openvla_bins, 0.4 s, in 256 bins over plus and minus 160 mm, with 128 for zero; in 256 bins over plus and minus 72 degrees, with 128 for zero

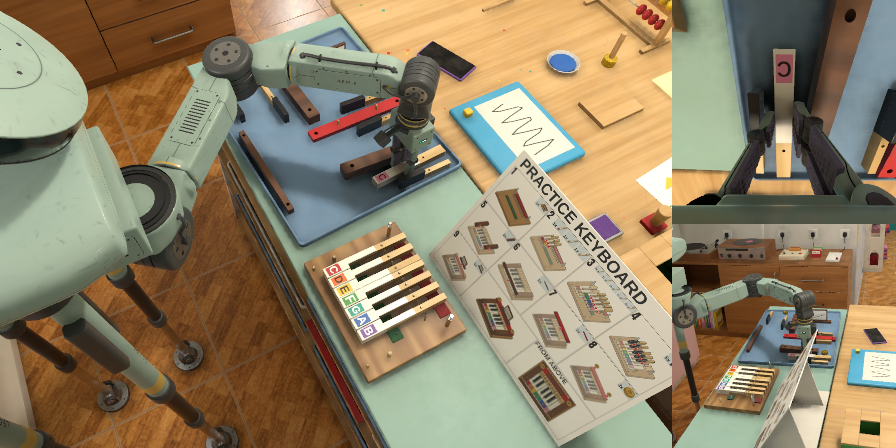R 153 -136 1211, 0 51 86, -51 -74 44, 22. Base. Camera 1012, 0 -51 -86

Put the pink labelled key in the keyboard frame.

128 124 119 128 128 128 0 128 128 128
